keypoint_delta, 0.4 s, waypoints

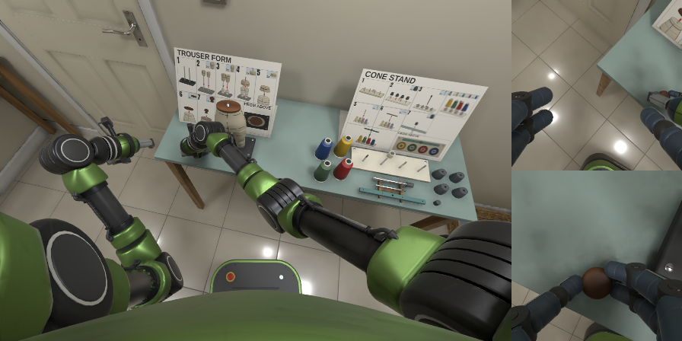R -237 804 496, -11 93 34, 95 0 30, 20, tips 0 -20 145, 12 16 147, -12 18 147. L -374 604 377, -21 87 45, 91 0 42, 82, tips 0 50 145, 12 -49 146, -12 -49 147. Base. Camera 1595, 0 89 46, 100 0 0

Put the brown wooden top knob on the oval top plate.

R501443501514499504486499495t500506498i500496498m500495498 L501499500503500503496500498t500500500i500500500m500500500 B500501500
